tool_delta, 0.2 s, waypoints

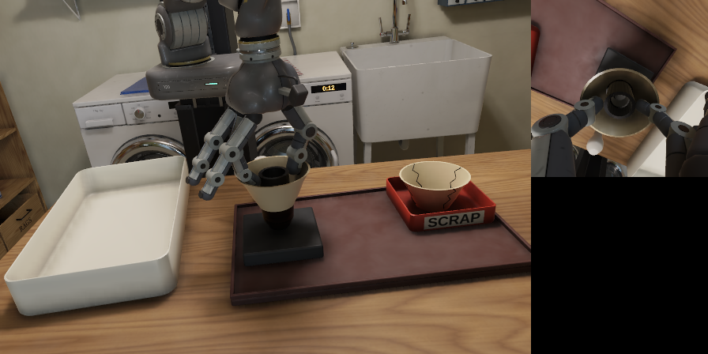R -20 289 644, 0 100 0, -89 0 -46, 50, tips 0 -38 176, 30 124 158, 0 36 178, -30 124 158. Camera 440, -5 42 90, 99 11 0

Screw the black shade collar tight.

R500500500500500445501t500500500i500501499m500500500r500500499
